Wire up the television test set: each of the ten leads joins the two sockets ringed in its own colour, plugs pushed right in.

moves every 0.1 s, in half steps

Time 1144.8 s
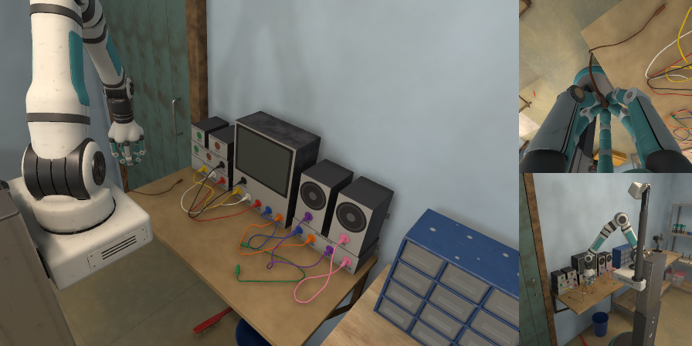C533 R402652494500600500579500439011t500484644i514495644m507508645r492510644l490496645e410512428

R517516483500492500500t504515490
R529530475500486500500t504515490
R536540468500472500500t504515490
R537542467500460500500t504515490
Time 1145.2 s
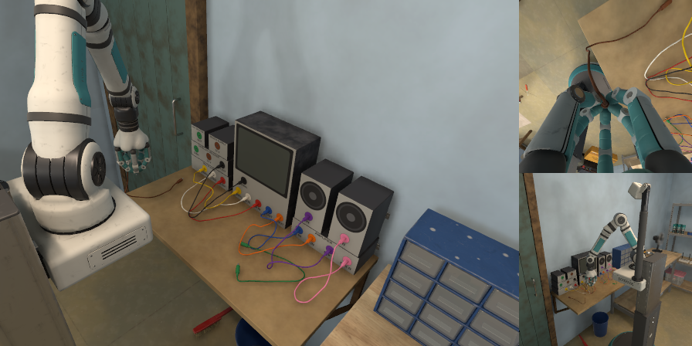C533 R408658490500600500586500450011t500484644i514495644m507508645r492510644l490496645e412513430

R537542467500452500500t504515490
R536538471500448500500t504515491
R533536474500446500500t504515491r506493496
R533536474500446500500t504515491
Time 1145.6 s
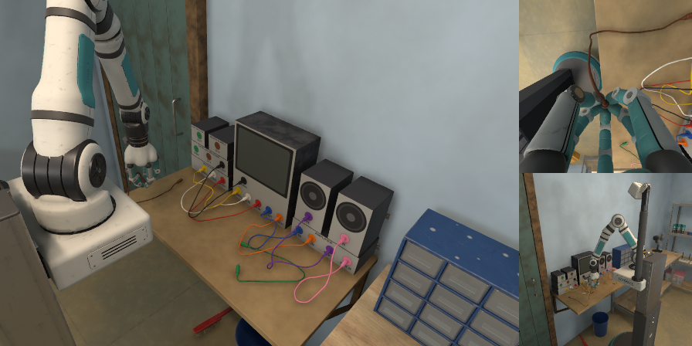C533 R416668484500600500599500486011t500484644i514495644m507508645r492510644l490496645e415516435

R533536477501446499500t504515490
R533536477501444499500t504515490
R533538477500444500500t504515490
R536540479500446500500t504515491
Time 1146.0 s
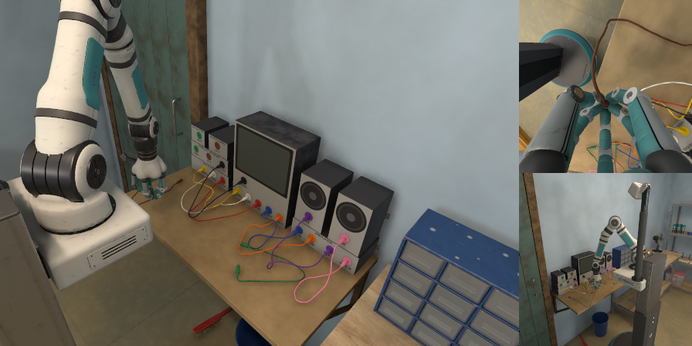C533 R423676479500600500596500528011t500484644i514495644m507508645r492510644l490496645e420520440

R539540480500448500500t504515491
R539542480500450500500t504515491
R543544478500454500500t504515490
R547546480500458500500t504515490
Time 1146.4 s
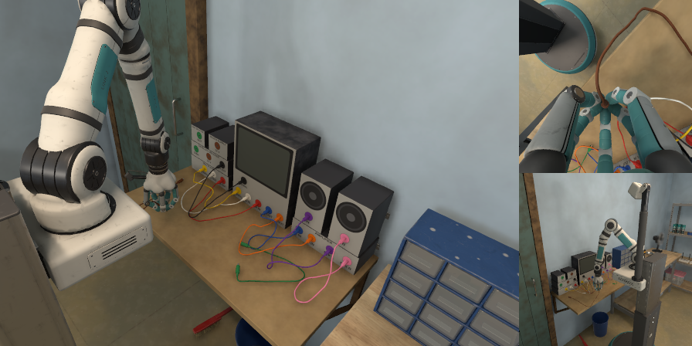C533 R432686475500600500579500562011t500484644i514495644m507508645r492510644l490496645e427526447

R553546480501468499500t504515490r505493495
R558544477501482499500t504515491
R563538479500492500500t504515491
R567532483t504515491
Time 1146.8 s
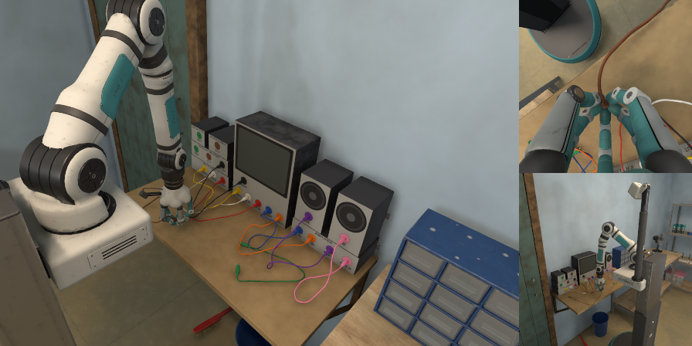C533 R445696471500600500568500574011t500484644i514495644m507508645r492510643l490496645e438534451

R560522484t504515491
R550514488t504515491
R531506492t504515491
R516502496t504515491
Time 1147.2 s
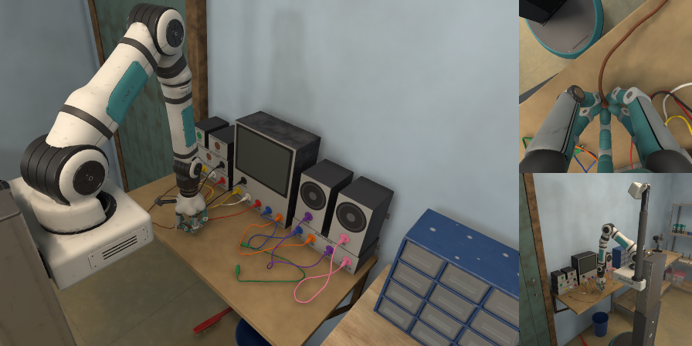C533 R456700469500600500568500574011t500484644i514495644m507508645r492510643l490496645e447538451

R506506497t504515491
R501512496t504515490
R500514497t504515490
R500512497t504515491
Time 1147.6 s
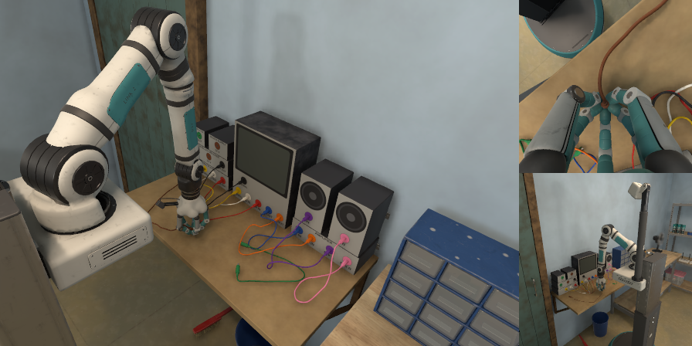C533 R457703469500600500568500574011t500484644i514495644m507508645r492510643l490496645e448540452

R500506497t504515491
Rt504515491
Rt504515491
Rt504515490
Rt502513492i477496486m478478476r505494497l526513477
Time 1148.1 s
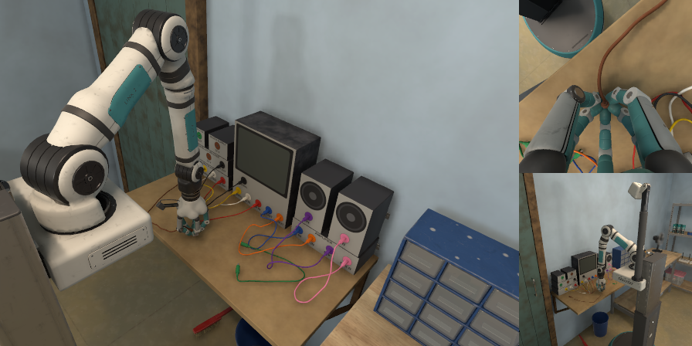C533 R457704469500600500568500574011t500484644i514495644m507508645r492510643l490496645e448541453

Rt501506497i491500495m490490492r502497499l512506492
Rt500499500i500499500m499500500r499500500l500501500
Ri500499500m500501500l499500500
Rt500499500i500499500r500501500
